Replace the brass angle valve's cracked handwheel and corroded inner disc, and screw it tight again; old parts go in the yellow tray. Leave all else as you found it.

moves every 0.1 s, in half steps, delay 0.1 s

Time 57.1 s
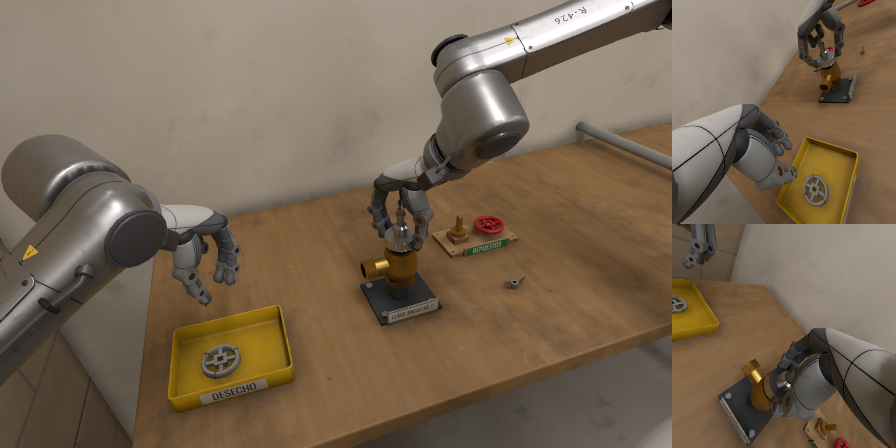C533 R519597384500600500436500577042t514520634i525578635m507579635r489546560e616516375 L454593356501600500462500408025t515470635i525429635m507429635r489457571e408579261

R503492499t500519496 L517498505i500501500m500501500
R503482499t500519496 L541496516499500502500
R503470499t500519496 L569492526
R503458499t500519496 L593488536i500501500
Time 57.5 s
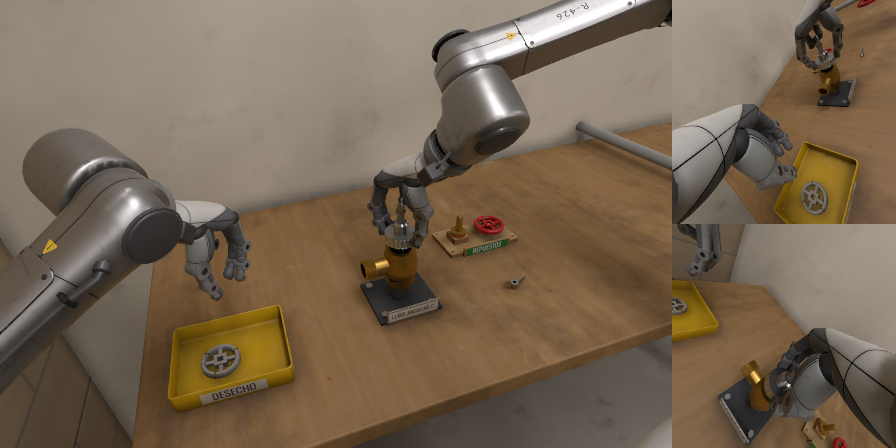C533 R519595384500600500436500577042t514520634i525578635m507579635r489546560e617515375 L459593359500600500462500408023t515469634i525430635m507430635r489457571e408579265

R518454504500504500500t500519496 L606486542
R544456515500508500500t500519496 L610486544
R573470528500516500500t500519496e567488486 L611488542501502498500
R597482538500526500500t500519496e580492482 L612488543
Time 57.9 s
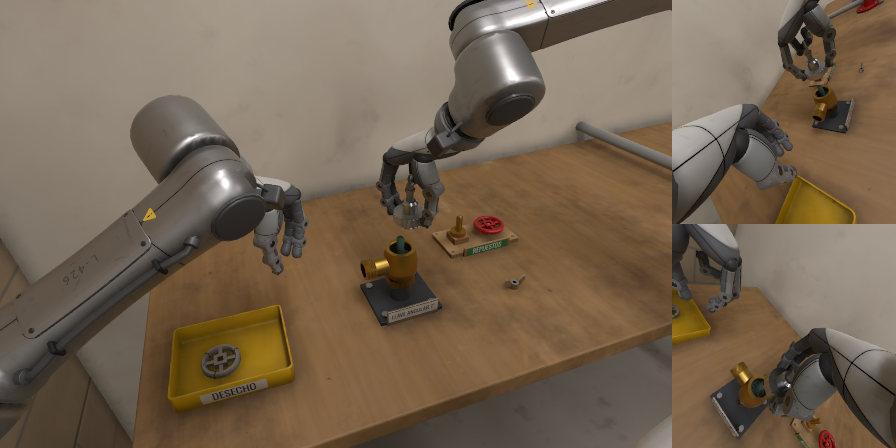C533 R525587386500600501439500579042t514520634i525578635m507579635r489546560e622513373 L479590367500600499462499408023t515469635i525430635m507430635r489457571e411580288

R608490543500534500500t500519496e583496480 L612486544
R612494544500536500500t500519496e582500477 L610486544502502501500
R612494544500540500500t500519496e576500476 L608490543
R612494544500542500500t500519496e572502475 L607496540
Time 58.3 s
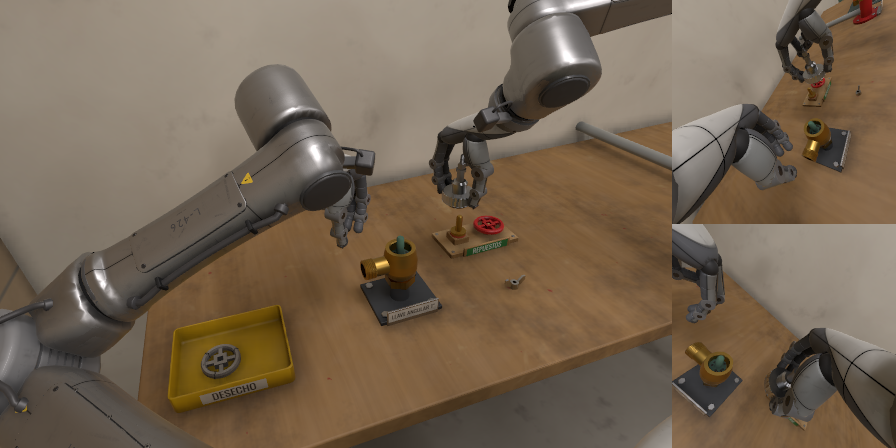C533 R543586394499600500456499590042t514520634i525578635m507579635r489546560e639512369 L499588375500600499461499408023t515469635i525431635m507430635r489457571e422580313

R612496544501542498500t500519496e568506475 L590508533
R612496544499542497500t500519496e564510473 L567524523
R610494544499540497500t500519496e561512474 L535524511
R608494543501538498500t500519496e560512474 L513514501
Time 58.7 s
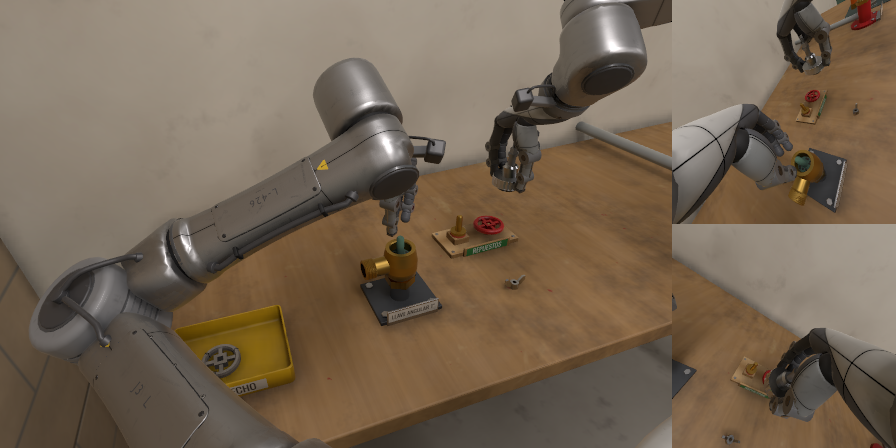C533 R566585403499600500484500599042t514520634i525578635m507579635r489546560e654513363 L518589383499600499461499408023t515469635i525431635m507430635r489457571e434580329

R595494537501536498500t500519496
R577496529501534498500t500519496
R547496518501524498500t500519496
R521498507501512498500t500519496
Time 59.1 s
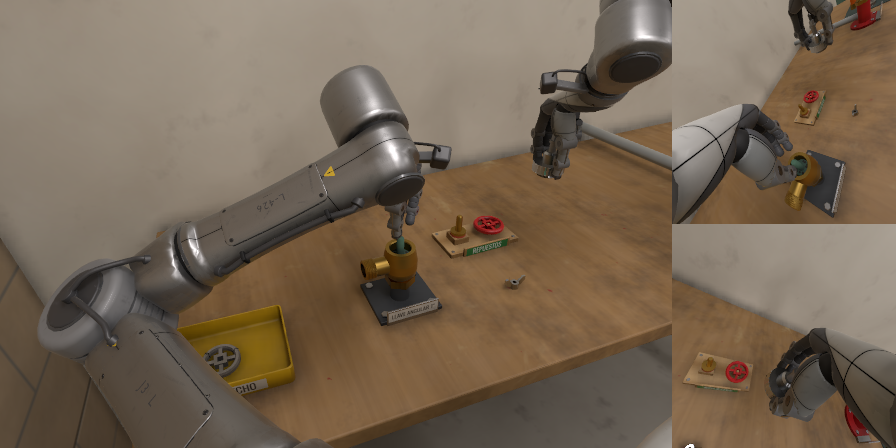C533 R587585411499600500512500599042t514520634i525578635m507579635r489546560e664516359 L519591383500600500460500408023t515469635i525431635m507430635r489457571e435581330

Rt500519496
Rt500519496
R498496499t500519496
Rt500519496 L501500498
